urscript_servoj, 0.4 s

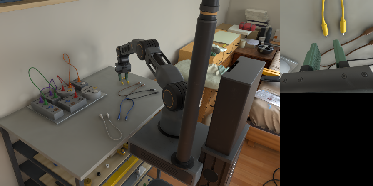R joints 29 64 52 0 63 9, 599 -296 59, 0 0 -100, -62 -79 0, 31. Torso joints 518. Base. Camera -283 806 772, 48 -72 -50, -82 -58 4
servoj([0.5019, 1.1237, 0.9118, 0.0011, 1.1026, 0.1610])
rq_move(170)
set_torso([0.518])
set_base([0.000, 0.000, 0.0000])

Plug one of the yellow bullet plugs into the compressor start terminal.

servoj([0.5053, 1.1964, 0.8295, 0.0005, 1.1112, 0.1666])
rq_move(192)
set_base([0.000, 0.000, 0.0001])
